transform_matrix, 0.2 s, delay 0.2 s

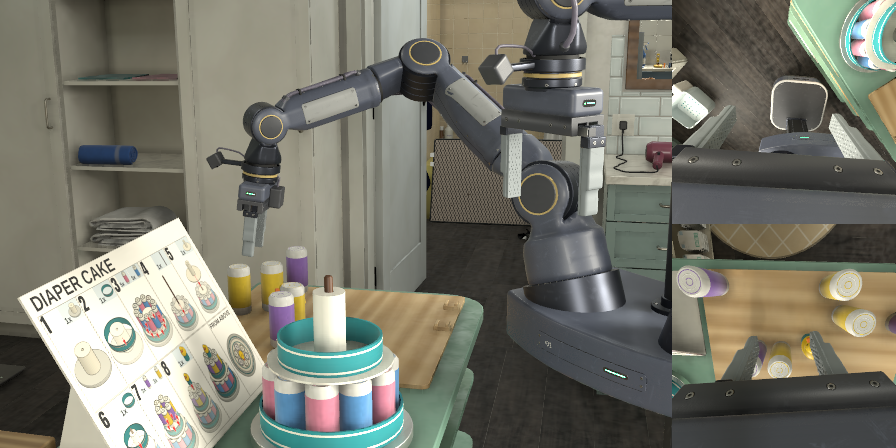R 463 -542 173, 11 -9 -99, -63 -77 0, 59. L 416 161 375, 0 0 -100, 0 -100 0, 110. Base. Camera 1102 884 576, -48 -85 -23, -87 50 -2
right matrix: 0.767 -0.632 0.112 0.463 -0.626 -0.775 -0.086 -0.542 0.141 -0.004 -0.990 0.173; gripper: 0.059
left matrix: 1.000 0.000 -0.002 0.416 0.000 -1.000 0.000 0.161 -0.002 0.000 -1.000 0.375; gripper: 0.110
base: 0.000 0.000 0.000

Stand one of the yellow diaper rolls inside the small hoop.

right matrix: 0.710 -0.693 0.124 0.449 -0.682 -0.721 -0.120 -0.635 0.173 0.001 -0.985 0.160
left matrix: 1.000 0.000 -0.003 0.416 0.000 -1.000 0.000 0.161 -0.003 0.000 -1.000 0.375
